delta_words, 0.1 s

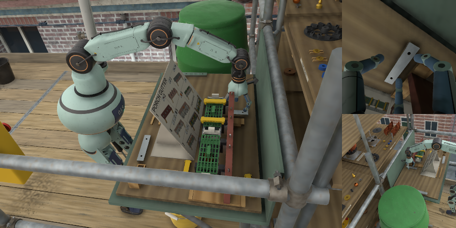R 230 815 972, 0 100 3, -19 3 -98, 74, tips 0 -45 147, 39 23 146, -39 22 147. Base. Camera 879, -7 65 76, 99 11 0

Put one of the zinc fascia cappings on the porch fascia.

R down 3 tipaway 0 open 1t500500500i501500500m500500500 B500500500
